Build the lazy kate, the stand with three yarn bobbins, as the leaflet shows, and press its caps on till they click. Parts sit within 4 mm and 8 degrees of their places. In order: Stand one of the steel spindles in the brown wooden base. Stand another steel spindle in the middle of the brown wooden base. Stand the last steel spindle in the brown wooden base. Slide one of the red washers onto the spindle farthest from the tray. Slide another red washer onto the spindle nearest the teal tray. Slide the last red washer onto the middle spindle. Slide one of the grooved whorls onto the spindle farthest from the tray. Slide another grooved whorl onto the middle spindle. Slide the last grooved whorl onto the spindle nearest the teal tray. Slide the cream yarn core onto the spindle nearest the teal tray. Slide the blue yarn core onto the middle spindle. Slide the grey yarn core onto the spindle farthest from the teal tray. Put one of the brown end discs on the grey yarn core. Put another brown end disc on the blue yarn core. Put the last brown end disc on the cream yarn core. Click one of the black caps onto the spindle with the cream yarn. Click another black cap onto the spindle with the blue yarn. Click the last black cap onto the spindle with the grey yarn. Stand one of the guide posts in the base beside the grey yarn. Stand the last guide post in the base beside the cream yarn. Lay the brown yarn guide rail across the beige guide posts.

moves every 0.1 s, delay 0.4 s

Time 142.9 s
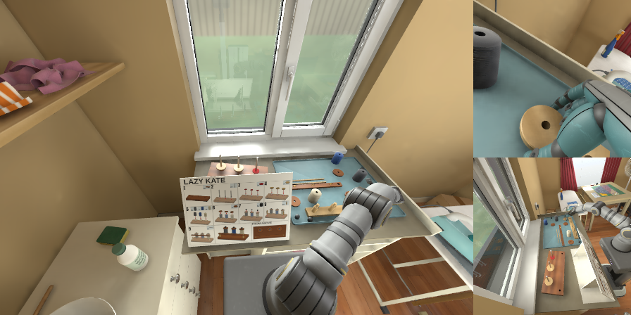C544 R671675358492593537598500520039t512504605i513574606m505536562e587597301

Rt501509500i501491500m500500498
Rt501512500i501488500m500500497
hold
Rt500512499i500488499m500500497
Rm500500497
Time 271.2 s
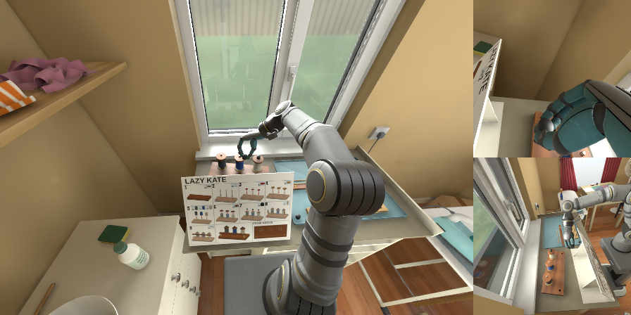C544 R508605369482594470415500552013t513527604i518553605m504551605e543553294

R496524543501521500500
R497533534501515500500
R498541527
R499544518
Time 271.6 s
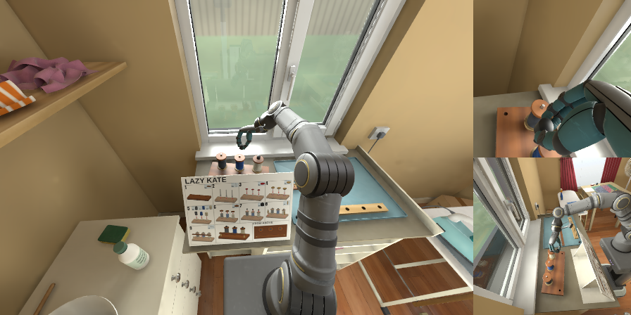C544 R505611390475594476433501574013t513527604i518553605m504551605e543561306

R500539510
R500526503
hold
hold
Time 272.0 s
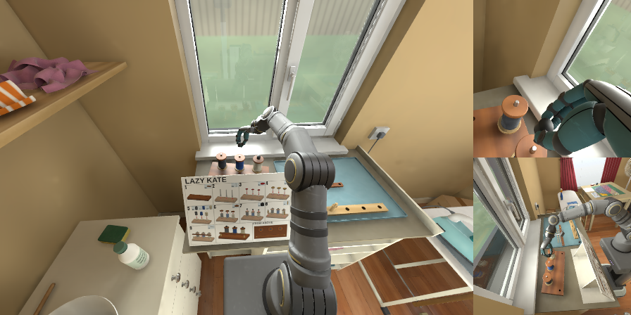C544 R504621403471594481447501585013t513527604i518553605m504551605e541568314

hold
Rt502516495i499492498m500491496
hold
R500501500501500499500
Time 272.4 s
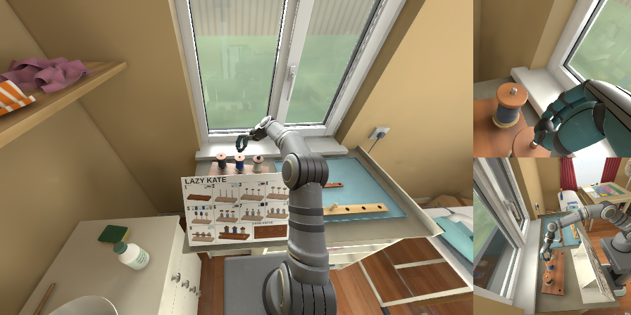C544 R503631405471594482448500585013t513527604i518553605m504551605e541572317

R501503500501500498500
R501505500502500497500
R501506500502500497500
R501507500502500496500
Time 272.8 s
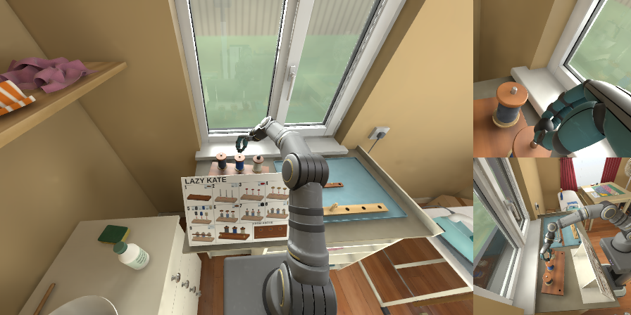C544 R503632405471594482448500585013t514527604i518553605m504551605e541572317

R501507500502500496500
R500507500502500497500
R500507500
R500507500
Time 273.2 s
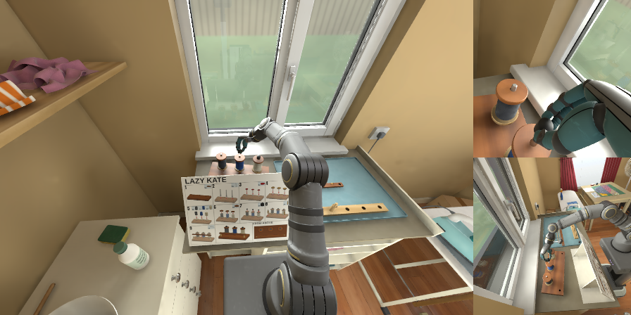C544 R503633405473595484448500585013t514527605i518553605m504551605e541571316

R501507500
R501507500
R501507500
R501507500
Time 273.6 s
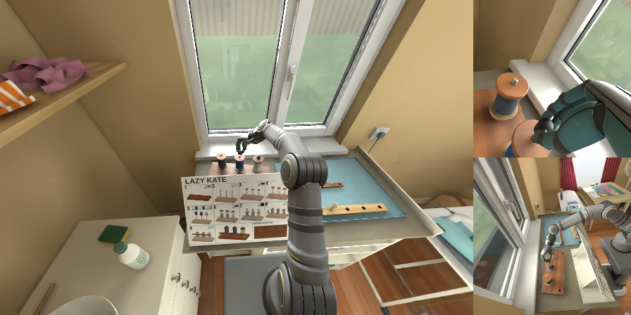C544 R504636405477596486448500585013t514527605i518553605m504551605e540571316

R501507500t500515495
R500507500
R500507500
R500506500
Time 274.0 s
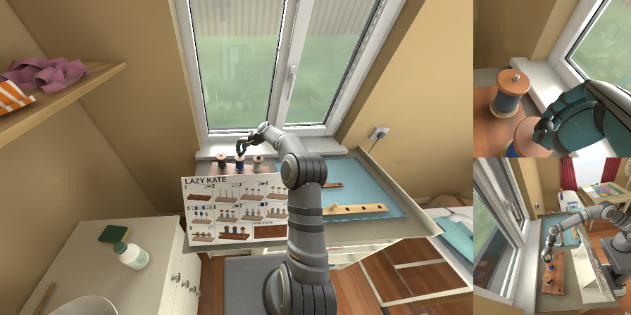C544 R504638405477596486448500585013t514527605i518553605m504551605e540572317

R501504500
hold
hold
hold
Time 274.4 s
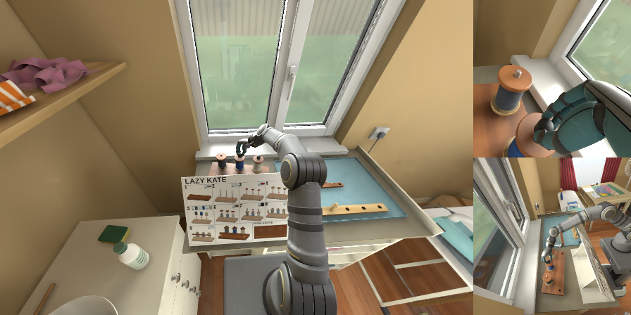C544 R504641405477596486448500585013t514527604i518553605m504551605e541572317

R500500500500500500500
hold
hold
Rt499515495
hold
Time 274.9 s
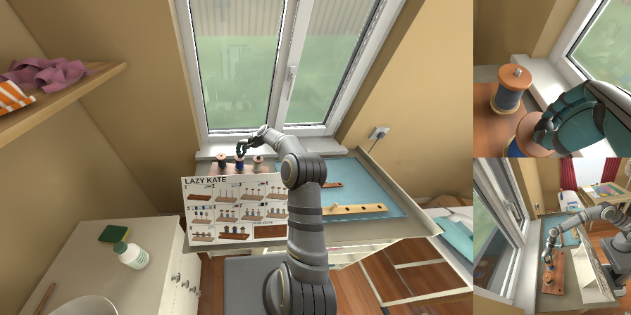C544 R504641406477596486448500585013t514527605i518553605m504551605e541573318

hold
hold
hold
Rt499512496i500494498m500493497
